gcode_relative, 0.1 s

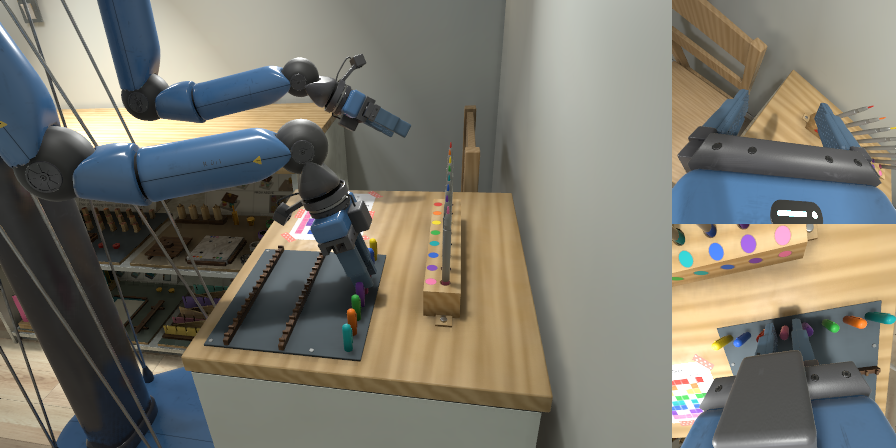R 543 -64 839, 34 0 -94, 1 -100 0, 24. L 551 309 950, 82 18 -54, 38 -88 29, 94. Base. Camera 676 -674 1273, -24 85 -48, 97 22 -9

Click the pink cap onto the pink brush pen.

T1 G91 G1 X0.2 Y0.0 Z-1.5
